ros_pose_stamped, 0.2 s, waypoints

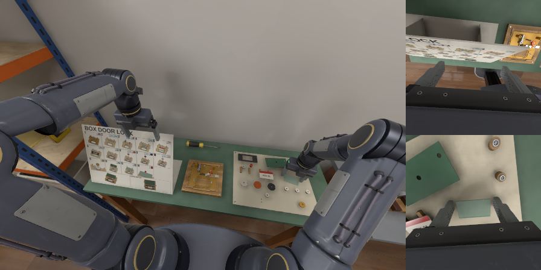R 468 -384 880, 0 0 -100, -26 -97 0, 77. L 404 298 1152, 0 0 -100, 0 -100 0, 110. Base. Camera 51 11 1589, 66 10 -74, 14 -99 0
right_pose: {position: {x: 0.4680, y: -0.3841, z: 0.8800}, orientation: {x: -0.991, y: 0.130, z: 0.002, w: 0.000}}
right_gripper: {position: 0.0766}
left_pose: {position: {x: 0.4037, y: 0.2985, z: 1.1523}, orientation: {x: 1.000, y: 0.000, z: -0.001, w: 0.000}}
left_gripper: {position: 0.1100}
base: {forward: 0.0000, left: 0.0000, turn_left: 0.000}

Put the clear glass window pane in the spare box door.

right_pose: {position: {x: 0.4679, y: -0.3843, z: 0.8793}, orientation: {x: -0.992, y: 0.130, z: 0.002, w: 0.000}}
right_gripper: {position: 0.0566}
left_pose: {position: {x: 0.4039, y: 0.2983, z: 1.1522}, orientation: {x: 1.000, y: 0.000, z: 0.000, w: 0.000}}
